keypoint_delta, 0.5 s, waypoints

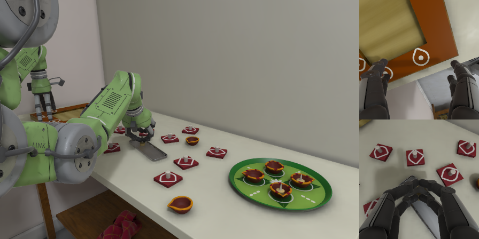R -134 320 823, 5 79 61, 100 0 -8, 0, tips 18 -6 146, 18 7 145, -18 6 145, -18 -9 145. L -567 293 1026, 2 100 4, 34 3 -94, 126, tips 18 74 147, 18 -74 147, -18 -74 147, -18 74 147. Base. Camera 360, 0 31 95, 100 1 0

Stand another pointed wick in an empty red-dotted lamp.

R541446486509501502517501497t500502499i500496499m500498499r500503499 L500500500 B500500500
